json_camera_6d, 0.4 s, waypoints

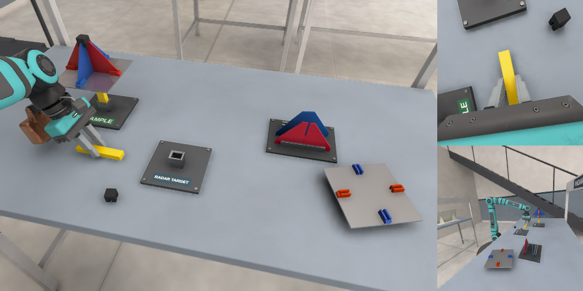R -309 7 734, 39 71 59, -24 70 -67, 22. Base. Camera 557, 1 -69 -72
{"arm": {"position": [-0.309, 0.007, 0.734], "rotation": [0.890, -0.116, -0.442, -0.243, 0.699, -0.672], "gripper": 0.022}, "base": [0.000, 0.000, 0.000]}

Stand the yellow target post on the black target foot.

{"arm": {"position": [-0.287, -0.006, 0.668], "rotation": [0.851, 0.284, -0.442, -0.515, 0.614, -0.598], "gripper": 0.000}, "base": [0.000, 0.000, 0.000]}
